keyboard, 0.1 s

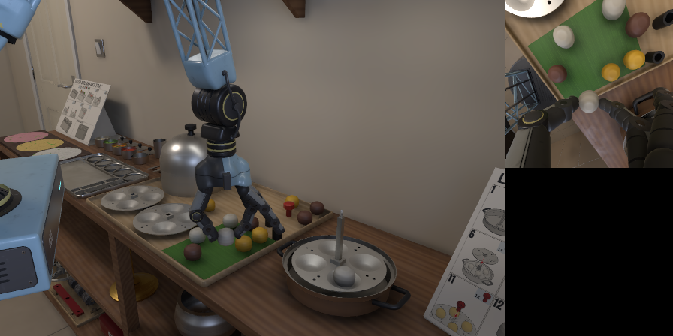R -64 415 764, 1 100 0, 98 -1 22, 32, tips 0 -28 176, 30 113 166, 0 26 178, -30 113 166. Camera 1328, 0 34 94, 100 1 0

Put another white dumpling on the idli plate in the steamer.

> d21 r2 w8 e2 x15 index 0 -3 2 ring 0 -2 2
